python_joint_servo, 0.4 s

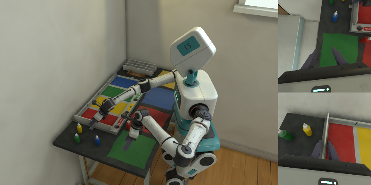R joints 79 -9 -76 35 38 -77 72, 716 -45 855, 52 -24 -82, -42 -91 -1, 26. L joints 100 62 -87 119 -95 84 -134, 474 254 959, 34 -6 -94, -18 -98 0, 64. Torso joints 303. Base. Camera 454 1217 2058, -4 -80 -60, -100 5 1
right.servo_j([1.377, -0.160, -1.330, 0.609, 0.663, -1.343, 1.256])
right.gripper.move(0.026)
left.servo_j([1.752, 1.090, -1.527, 2.069, -1.653, 1.471, -2.333])
left.gripper.move(0.064)
torso.move(0.303)
base.move(0.000, 0.000, 0.000)

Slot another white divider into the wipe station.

right.servo_j([1.393, -0.153, -1.319, 0.626, 0.668, -1.367, 1.250])
